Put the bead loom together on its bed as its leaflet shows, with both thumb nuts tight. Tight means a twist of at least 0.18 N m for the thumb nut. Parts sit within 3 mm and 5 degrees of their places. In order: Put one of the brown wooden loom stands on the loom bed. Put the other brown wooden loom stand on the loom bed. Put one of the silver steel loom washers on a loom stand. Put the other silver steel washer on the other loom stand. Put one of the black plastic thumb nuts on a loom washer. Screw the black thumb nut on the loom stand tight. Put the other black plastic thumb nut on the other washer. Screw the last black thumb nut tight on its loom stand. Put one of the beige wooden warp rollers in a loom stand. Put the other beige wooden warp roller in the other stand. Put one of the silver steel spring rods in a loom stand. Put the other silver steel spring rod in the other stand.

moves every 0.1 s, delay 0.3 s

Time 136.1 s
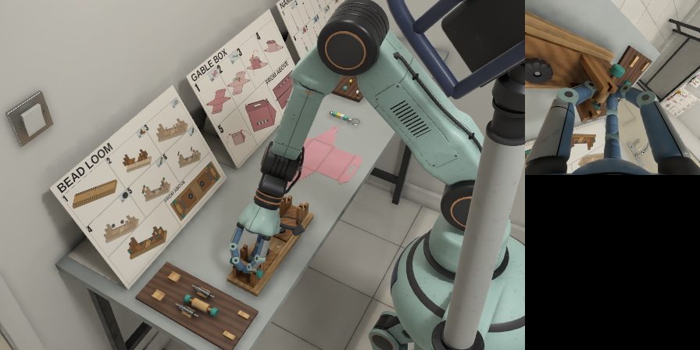C545 R492751430468580449461440431012t500472652i506503646m493503646e541620452

R500503500i496497498
hold
hold
Ri496496497
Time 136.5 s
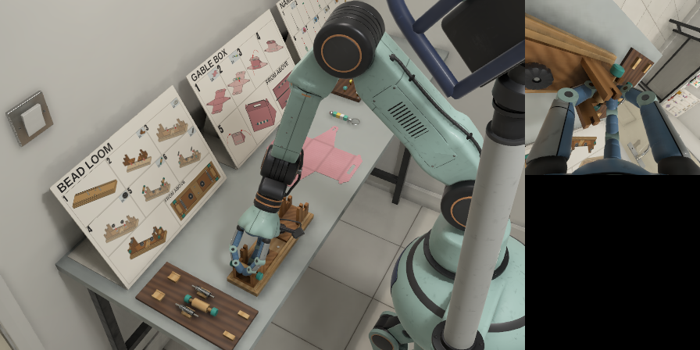C545 R492753430468580449461440431012t500472652i506503645m493503646e539621452

Rt500496499i503502500m497502500
hold
Rt500496499
Rt500496498i503502500m498501500
Rt500496499i502501501
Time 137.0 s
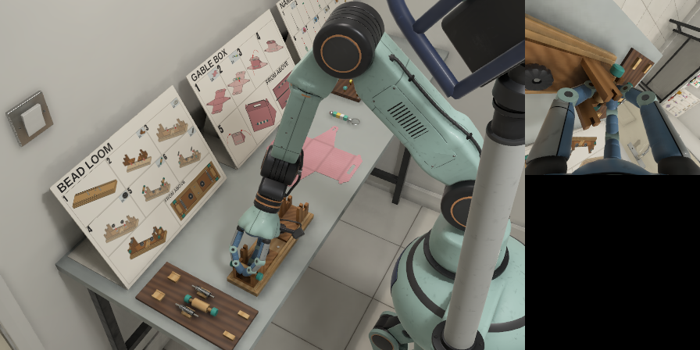C545 R492753430468580449461440431013t500471652i506503645m493503646e539622452

Rt500497499m499501501
Rt500497498m500501501
Rt500497498
Rt500497498
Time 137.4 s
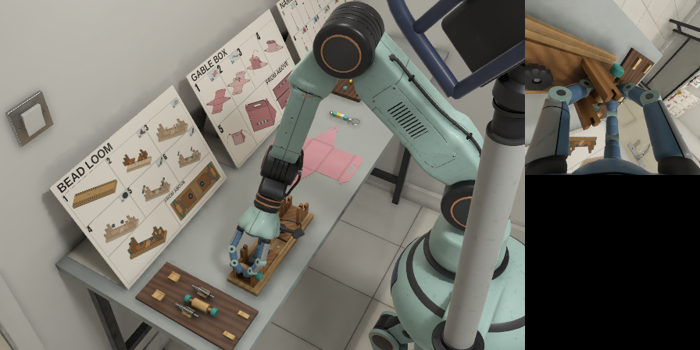C545 R492753430468580449461440431022t500466650i510505646m490505646e539622452

Rt500499498
hold
hold
hold
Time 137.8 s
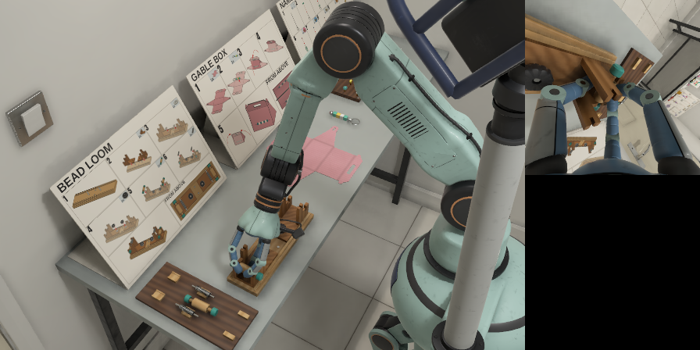C545 R492753430468580449461440431025t500462648i510506647m490506646e539622452

R501495503
R503488506
R506482508
R506477509
R504475507
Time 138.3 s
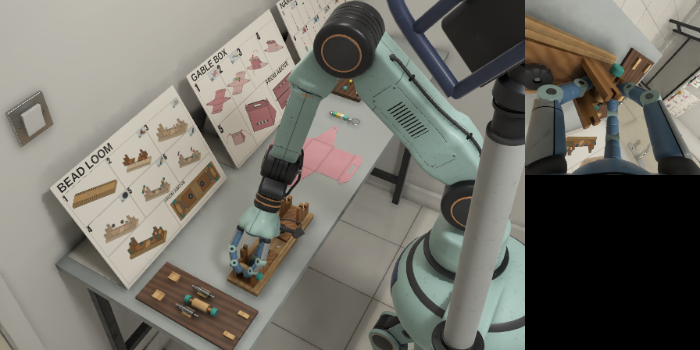C545 R492752430468580449461440431025t500462647i510506647m490506646e540621452

R503476504
R502485502
hold
hold
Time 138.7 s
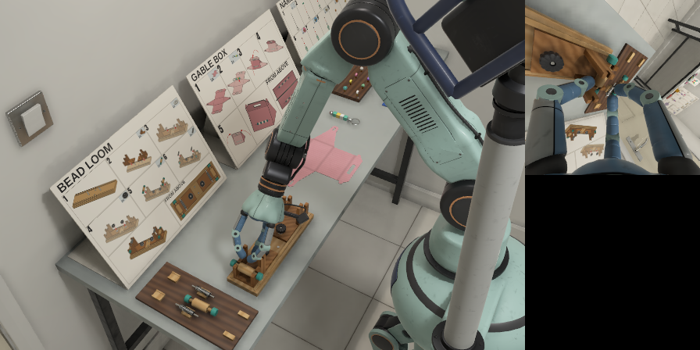C545 R494743434468580449461440431025t500462647i510506647m490506646e547614452

hold
Rt500506500i497498500m503498500
Rt500503502
Rt500503502
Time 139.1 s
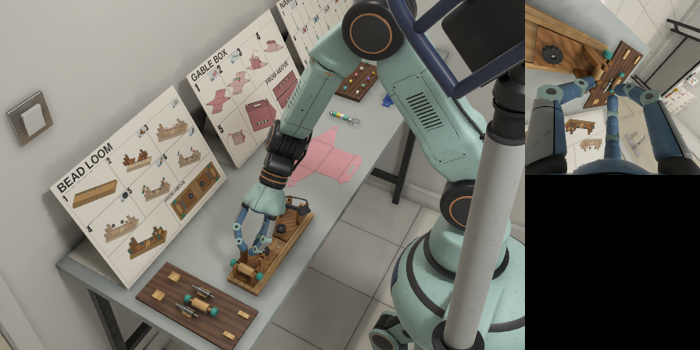C545 R495739434468580449461440431025t500462647i510506647m490506646e550612451

Rt500503502i498499500
hold
Rt500504501i499500500
Rt500504501
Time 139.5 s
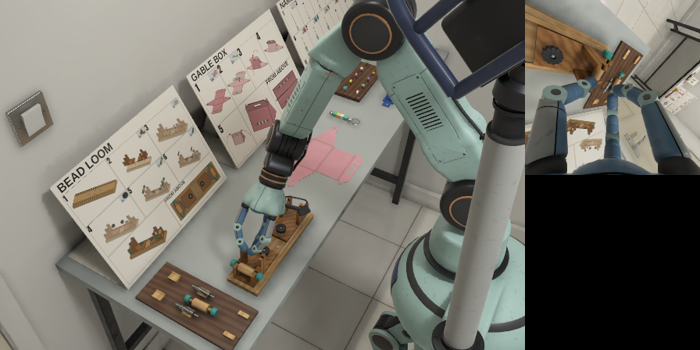C545 R495739434468580449461440431019t500466648i508504647m492504647e550612451

Rt500504501
Rt500505501
Rt500506500
Rt500507500
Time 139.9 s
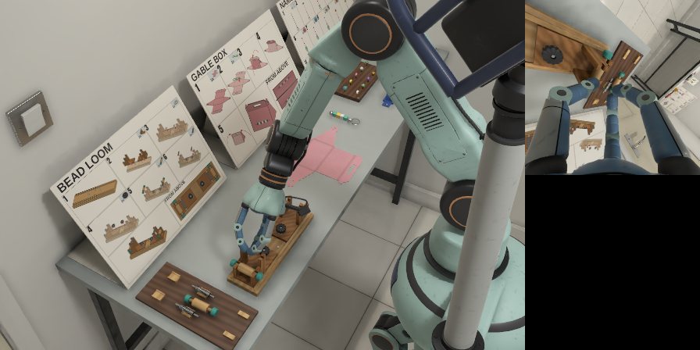C545 R495739434468580449461440431015t500470650i507504647m492504647e550612451

Rt500508499
R499500499500502499500t500508499
R494501496499512490500t500509498
R488503492498524481500t500509498
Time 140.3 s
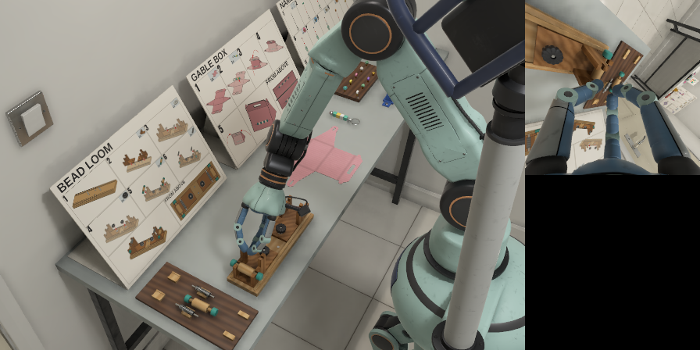C545 R495739434468580449461440431011t500477650i507504647m492504647e550612451

R485504489497530478500t500508498
R485504489498532479500
R485503489499533480500t500502499
R484503489499534481500
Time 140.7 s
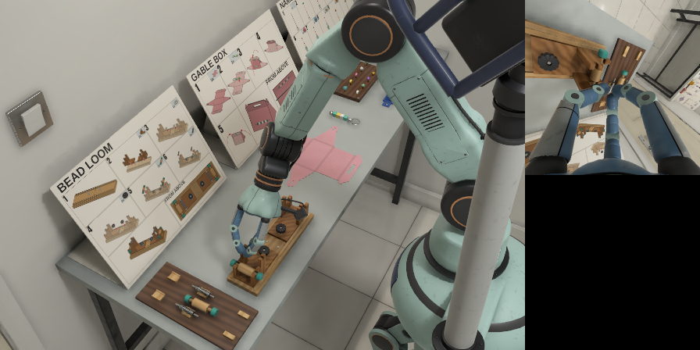C545 R492740432471583453440446441004t500487648i507504647m492504647e549611448

R484504489500534482500
R485504489500535482500
R485504489501536484500
R484504489502536485500
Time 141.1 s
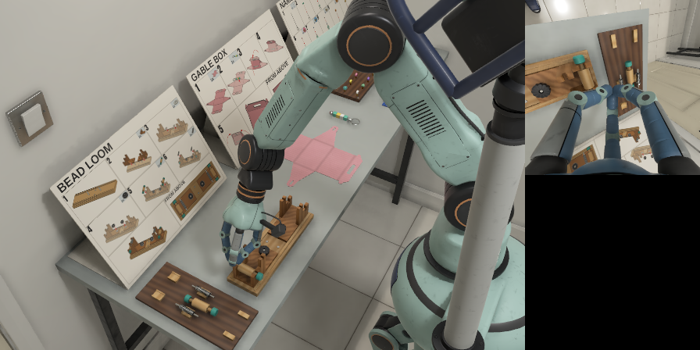C545 R486741428477590464407468481001t500491647i507504647m492504647e546612442

R484503489502537486500
R484504489503537487500
R484504489504537488500
R484504489504538489500
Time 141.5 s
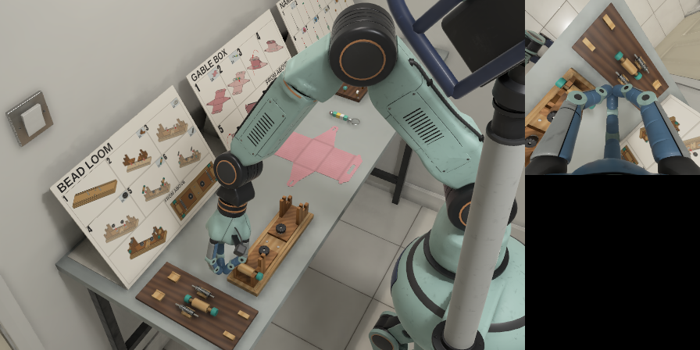C545 R479743423484595475405492531001t500491647i507504647m492504647e541615436

R484504489505538491500
R485505489506537492500
R486506489507538493500
R487509490507536494500
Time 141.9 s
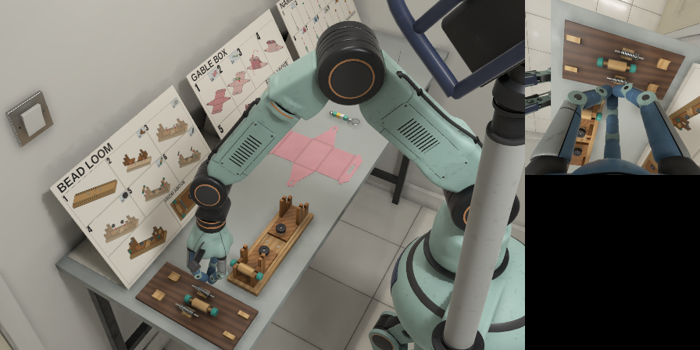C545 R473745419490598485430504572001t500491647i507504647m492504647e536619430

R491515494504524497500
R496519498502511499500
R499513499
hold
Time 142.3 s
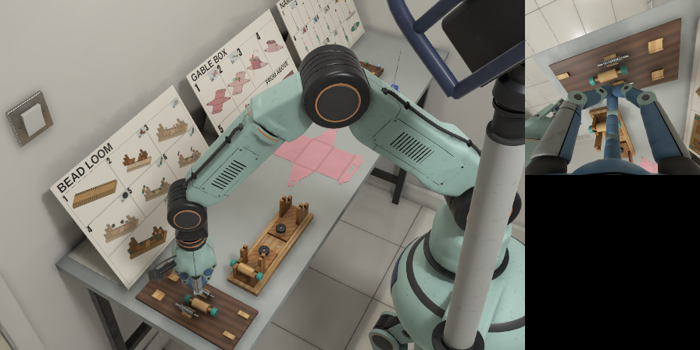C545 R466748414499600499486501599001t500491647i507504647m492504647e530626423

hold
hold
hold
hold
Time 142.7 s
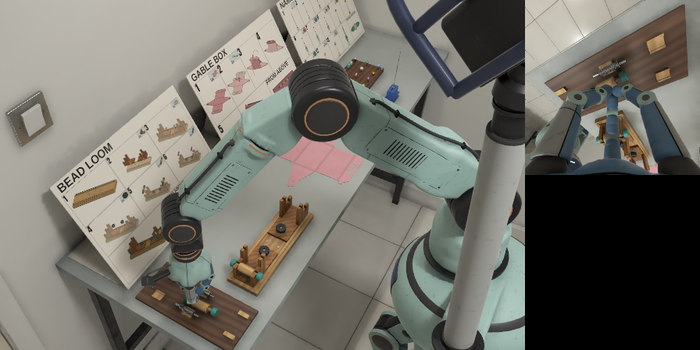C545 R465753413500600500496500600001t500491647i507504647m492504647e526630422

hold
R492501505
R483503510
R478506512
R479508511
R486511507
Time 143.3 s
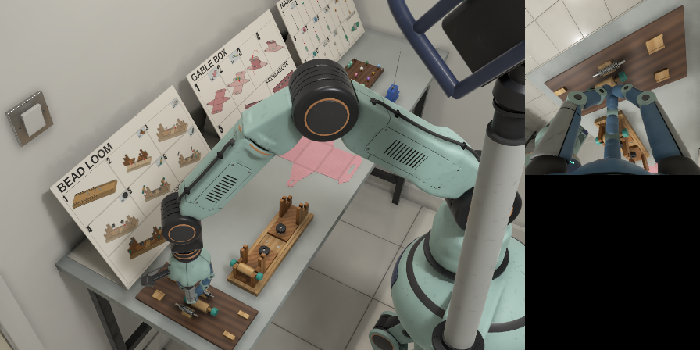C545 R464753414500600500496500600001t500491647i507504647m492504647e526631423

R494514503
R498515501
R501514500
R506508497
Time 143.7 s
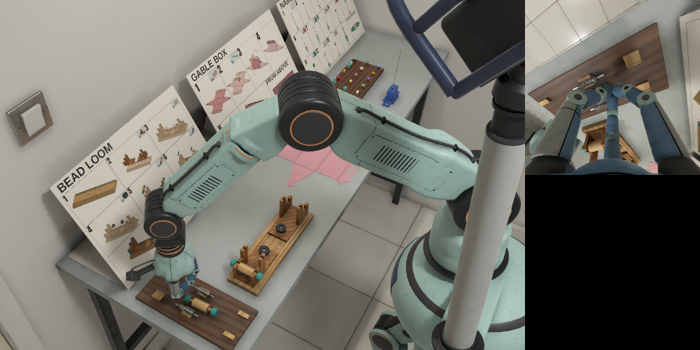C545 R456757418500600500496500600001t500491647i507504647m492504647e521638424

R512503494
R515500492
R515500492t500501499
R514500492
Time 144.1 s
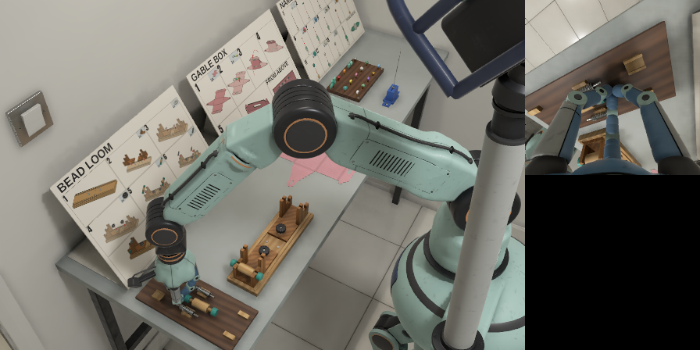C545 R456762418500600500496500600001t500491647i507504647m492504647e520641424

R514500492
R514500493t500501500
R511499494
R505496497
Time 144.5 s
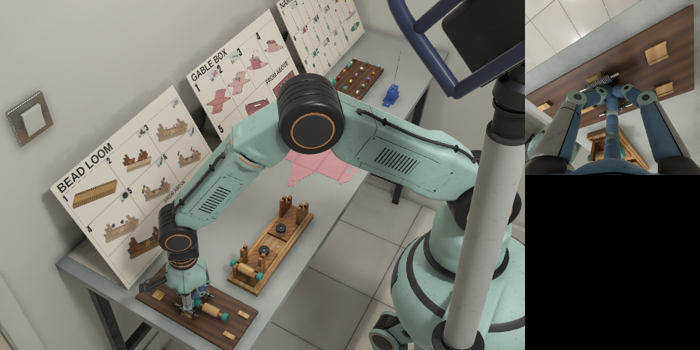C545 R463762415499600500496500600001t500491647i507504647m492504647e522637423

R500493500
R499495501
hold
hold
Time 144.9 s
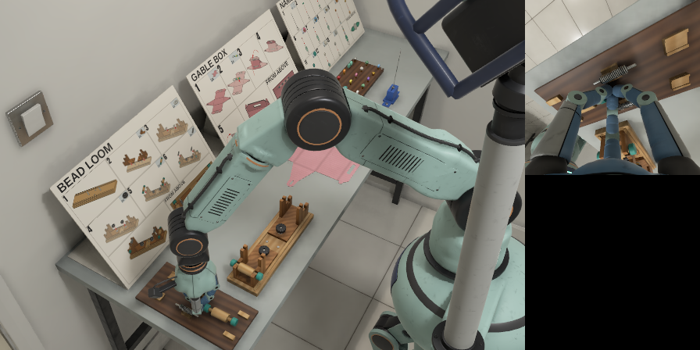C545 R467762412499600500496500600001t500491647i507504647m492504647e524634421

R500494500
R500488500
R500484500
R500483500
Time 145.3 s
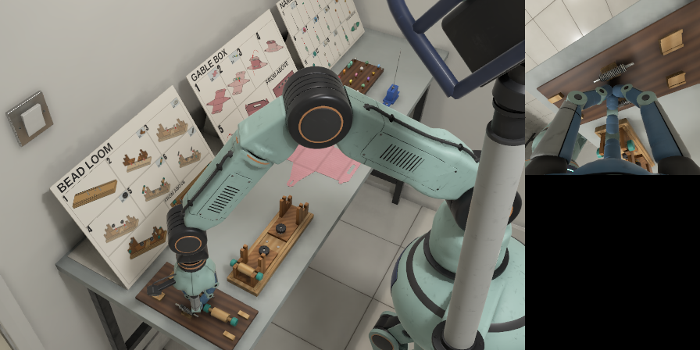C545 R467760412500600500496500600001t500491647i507504647m492504647e524634422

R500489500
hold
hold
hold
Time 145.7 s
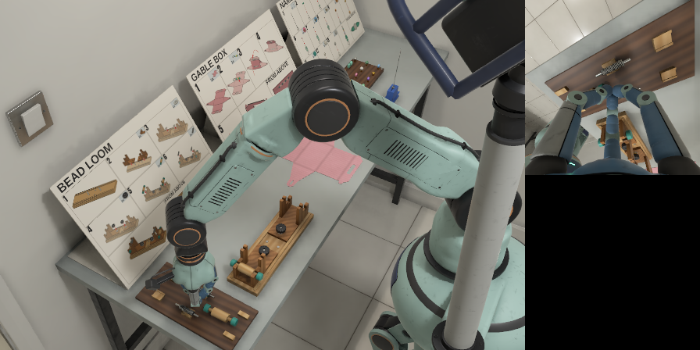C545 R467754412499600500496500600001t500491647i507504647m492504647e527630422

Rt500496499i503502500m498502500
hold
hold
Rt500496499
Rt500496499m499500500
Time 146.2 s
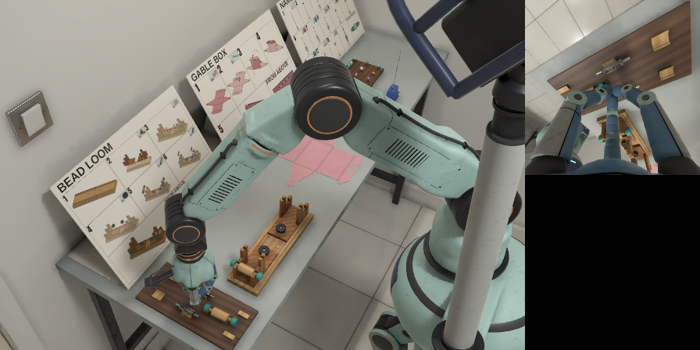C545 R467753412500600500496500600002t500491647i508505647m492504647e527629422

Rt500496500
Rt500496499
Rt500495500
Rt500495500
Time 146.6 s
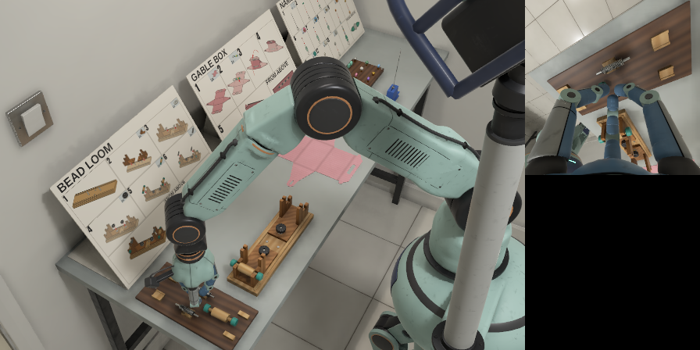C545 R467753412500600500496500600009t500486645i510506647m490506647e527629422

Rt500493501
Rt500493501
Rt500493501
R501500500500502500500t500493501
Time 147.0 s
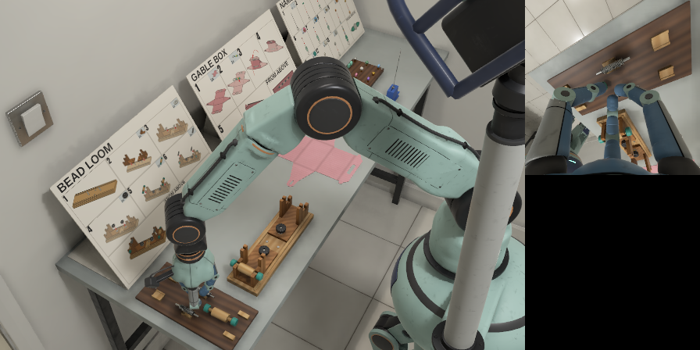C545 R467753412500600500496500600013t500480645i510506647m490506647e527629422

R506501498498508500500t500493500
R512501497497514501500t500493500
R516501497497517501500t500493500
R518502496497517501500
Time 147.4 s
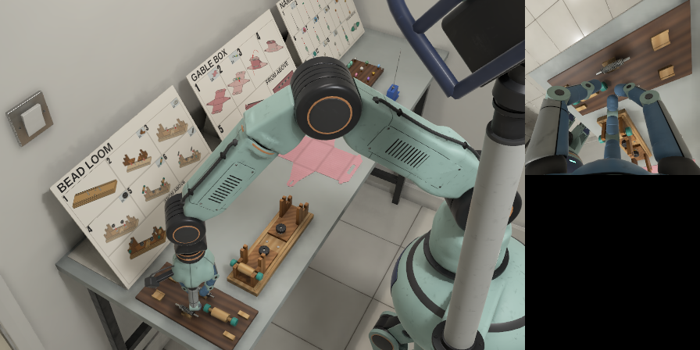C545 R467753412500600500497500600019t500472646i510506647m490506647e527629422

R518502496497517501500
R517502495497517501500
R516502496496517501500
R514502497496516500500
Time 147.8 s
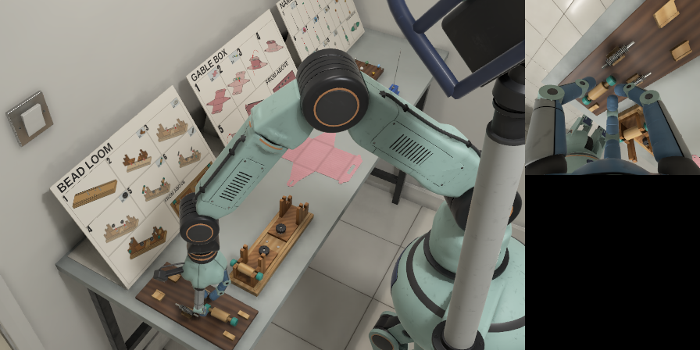C545 R473754411498600496520504598024t500464647i510506647m490506647e530626423

R508500498498509500500
R503500499
hold
hold
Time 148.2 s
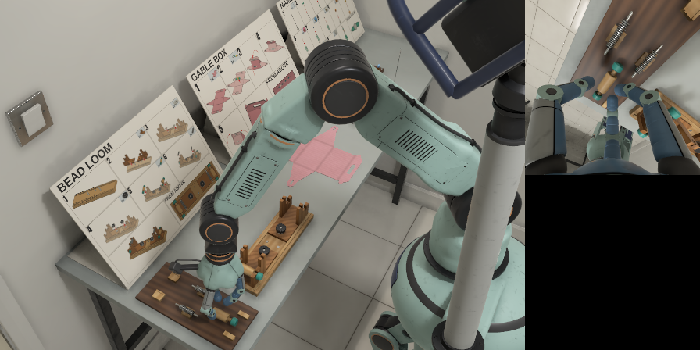C545 R480755409495599491544510589025t500463647i510506647m490506647e533622424

hold
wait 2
R500504501
R500508502500501499500
R500510501
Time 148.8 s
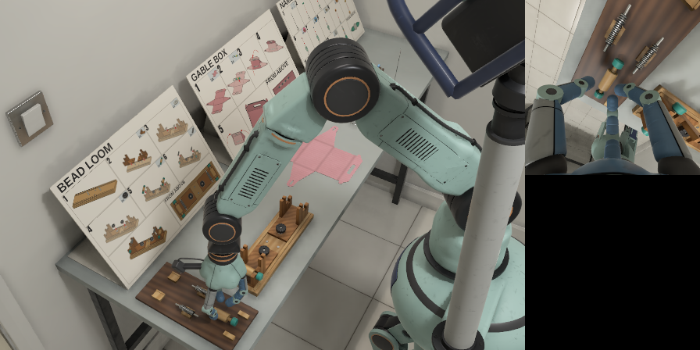C545 R481755409495599491546510588025t500463647i510506647m490506647e533622424

R500510500
R500510499
R500510499
R499508499
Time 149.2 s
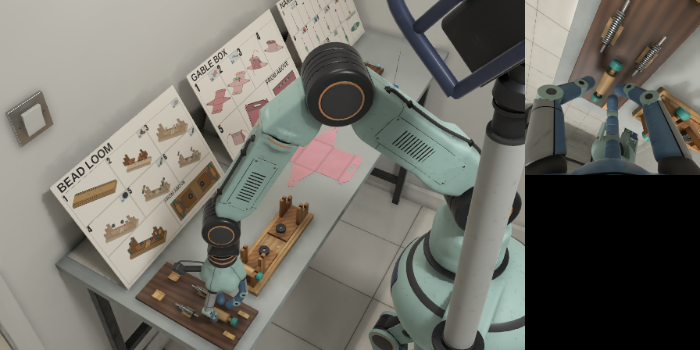C545 R481758409496600491547510588025t500463647i510506647m490506647e532624424

R499505499
R500503499
hold
hold
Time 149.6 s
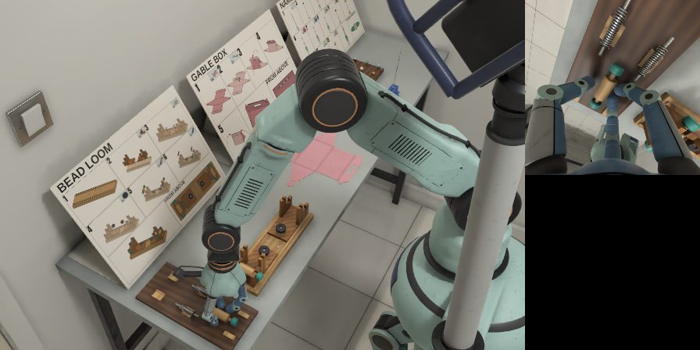C545 R480762409496600491547510588025t500463647i510506647m490506647e529627423

Rt500503502i502501500m504497499
Ri496497499
Rt500503502i497497500m504498499
Rt500504502i497498500
Rt500504501i496498498
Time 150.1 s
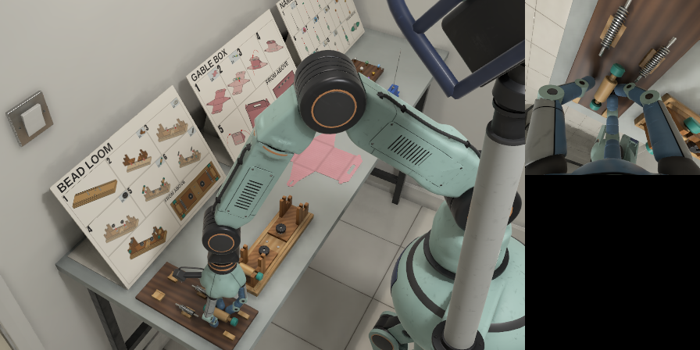C545 R480762409496600491547510588024t500463647i510506647m490505647e529627423

Rt500504501i494497497
Rt500504501i496498498
Rt500504501i498499499
Rt500505501
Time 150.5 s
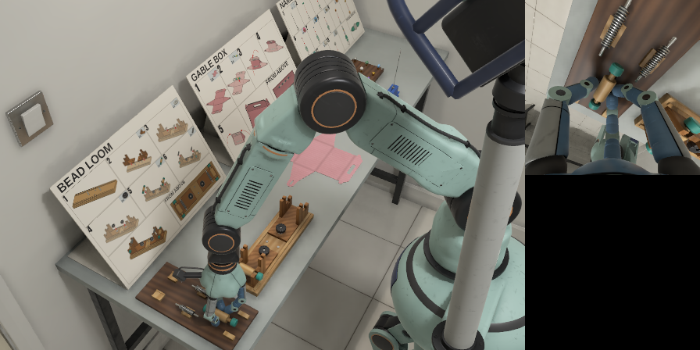C545 R480762409496600491547510588016t500468650i507504646m493503646e529627423

hold
Rt500507499
Rt500507499i499499499
R500500501
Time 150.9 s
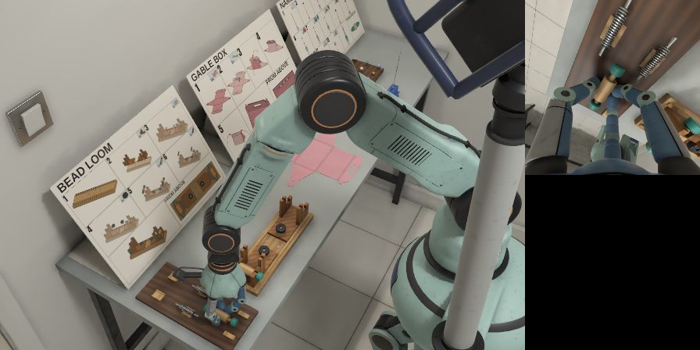C545 R480762409496599491547510588014t500470652i507504646m493504646e529627423

R500495501i497498499m502498499
R500487501i496496498m503496498
R501475502i495495497m505494497
R503465505502501499500i495493496
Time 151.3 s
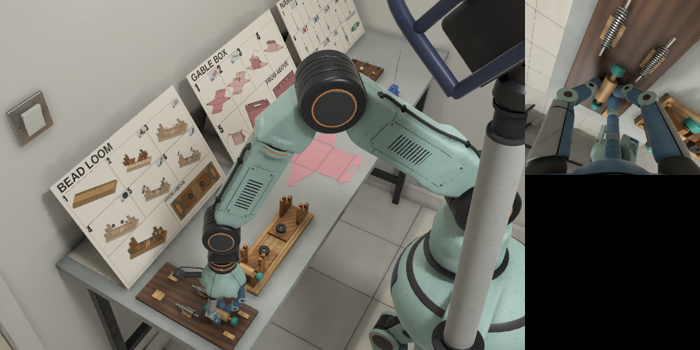C545 R480762409496599491547510588013t500473652i507505646m493505646e529627423

R507459512504501497500i495493496m505493496
R511456519506500496500
R515458528509500495500
R519464534511501493500
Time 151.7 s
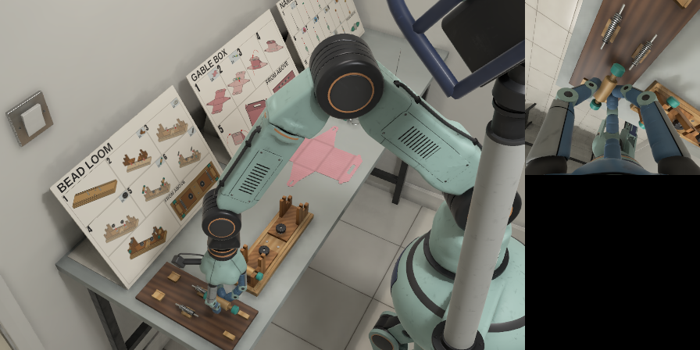C545 R482750411496600493548508587012t500472652i507503646m494503646e535620424

R523473539512501492500
R525482543512501492500
R527489546513501492500
R528494547513501492500
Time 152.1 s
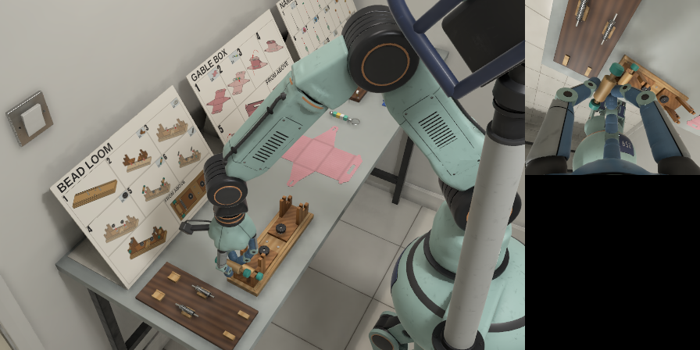C545 R489733424504600506549493587012t500471652i506502646m494502645e546610427

R528498547514500492500
R528501547514500492500
R528504547513501492500
R528506547513501492500
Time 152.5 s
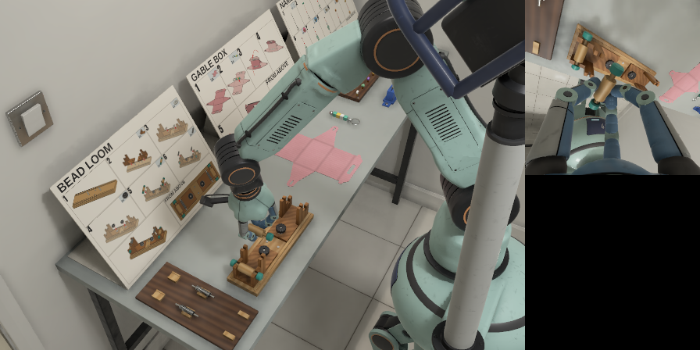C545 R501729444515596523548472583012t500471652i506502646m494502645e552606431

R527511546514500492500
R526517543513500493500
R523526538512500494500
R520533532510500494500
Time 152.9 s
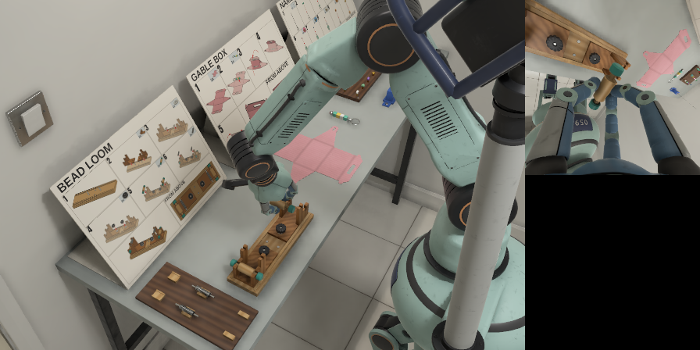C545 R512730463524589539545454577012t500471652i506502646m494502645e551607435

R512532520507500496500
R505525508
R502515502
hold
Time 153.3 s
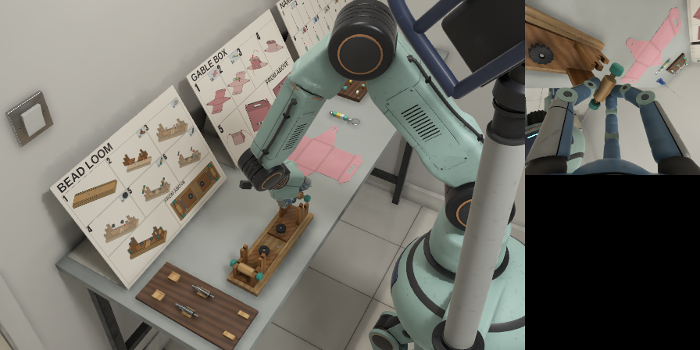C545 R523742481533578553540437567012t500471652i506502646m494502645e543615441

hold
hold
hold
hold
hold
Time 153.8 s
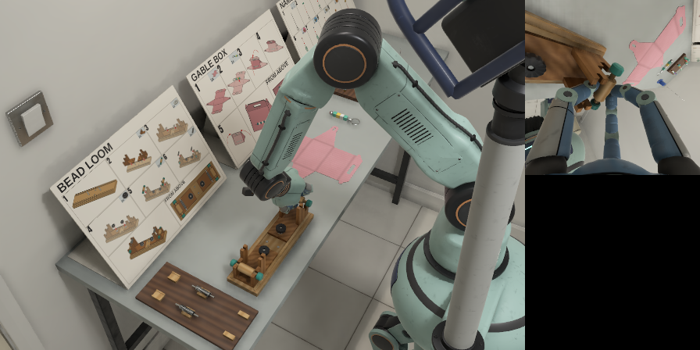C545 R523747482534577555540436566012t500471652i506502646m494502645e538620443

R500502499500498500500
R500505498501496501500
R499506498
R499505500
R501503500
R503502499
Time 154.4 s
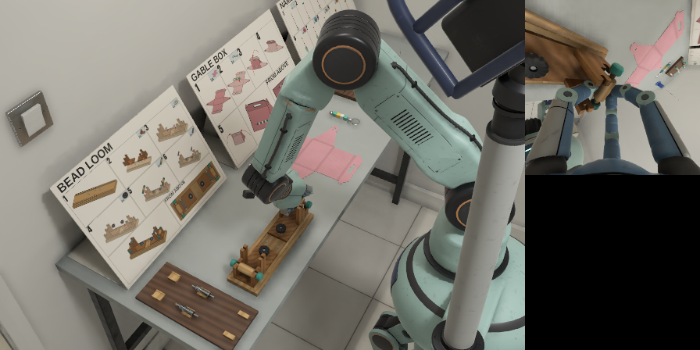C545 R523748482531576557538435566012t500471652i506502646m494502645e537620442

R502502500
R500503501
R499503500
R498502498
